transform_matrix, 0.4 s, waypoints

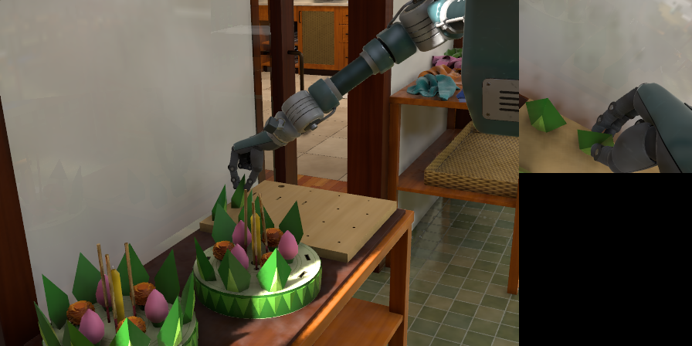R 659 -226 87, 16 17 -97, 99 -1 16, 8, tips 15 34 125, 24 56 126, 6 56 126, -10 40 66, -21 39 60. Base. Camera -67 937 601, 47 -81 -34, -87 -49 -4
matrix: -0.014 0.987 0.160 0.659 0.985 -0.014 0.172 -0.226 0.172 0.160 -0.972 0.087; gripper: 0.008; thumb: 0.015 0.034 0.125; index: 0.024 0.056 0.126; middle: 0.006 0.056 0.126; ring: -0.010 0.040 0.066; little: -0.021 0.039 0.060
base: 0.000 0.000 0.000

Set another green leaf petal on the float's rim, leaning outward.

matrix: -0.014 0.987 0.159 0.659 0.985 -0.013 0.172 -0.225 0.172 0.159 -0.972 0.113; gripper: 0.000; thumb: 0.016 0.041 0.123; index: 0.023 0.053 0.125; middle: 0.006 0.054 0.125; ring: -0.010 0.040 0.062; little: -0.020 0.039 0.057
